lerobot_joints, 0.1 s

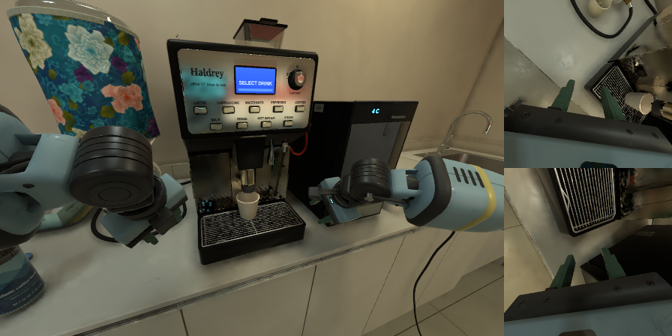R joints 137 70 -103 117 -110 67 -38, 560 -351 114, 60 0 -80, 80 1 60, 50. L joints 147 25 -99 108 85 -81 123, 531 65 186, 52 -1 -85, 54 -78 33, 49. Torso joints 394. Base. Head -17 22. Camera 208 -27 435, 89 -27 -38, -30 -96 0
{"right_j1.pos": 137.2, "right_j2.pos": 69.9, "right_j3.pos": -102.6, "right_j4.pos": 117.3, "right_j5.pos": -110.2, "right_j6.pos": 67.2, "right_j7.pos": -38.4, "right_grip.pos": 46, "left_j1.pos": 147.1, "left_j2.pos": 24.7, "left_j3.pos": -99.2, "left_j4.pos": 108.0, "left_j5.pos": 85.0, "left_j6.pos": -80.7, "left_j7.pos": 123.0, "left_grip.pos": 45, "t1.pos": 393.5, "forward.pos": 0.0, "left.pos": 0.0, "turn_left.pos": 0.0, "pan.pos": -17.2, "tilt.pos": 22.1}

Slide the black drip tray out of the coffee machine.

{"right_j1.pos": 135.1, "right_j2.pos": 68.5, "right_j3.pos": -103.5, "right_j4.pos": 114.3, "right_j5.pos": -111.2, "right_j6.pos": 63.9, "right_j7.pos": -39.2, "right_grip.pos": 46, "left_j1.pos": 142.8, "left_j2.pos": 23.1, "left_j3.pos": -101.4, "left_j4.pos": 108.2, "left_j5.pos": 77.4, "left_j6.pos": -78.1, "left_j7.pos": 147.8, "left_grip.pos": 45, "t1.pos": 393.7, "forward.pos": -0.1, "left.pos": 0.0, "turn_left.pos": 0.0, "pan.pos": -17.2, "tilt.pos": 22.1}
